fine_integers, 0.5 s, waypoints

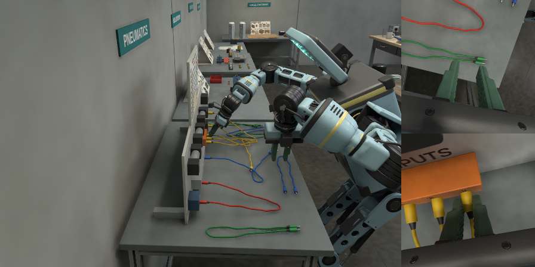R 648 -229 67, 53 0 -85, 0 -100 -1, 14. L 409 416 278, 1 -25 -97, -100 -5 0, 26. Base. Camera 595 1331 761, 6 -91 -40, -100 -6 -2
64759,-22930,6732,-30149,88,-8670,1362,40903,41598,27774,21397,-20424,2722,2562,0,0,0

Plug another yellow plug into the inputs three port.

63614,-22937,7399,-30185,86,-8543,2923,40328,36930,26395,20741,-20703,2945,2562,-47,0,-6
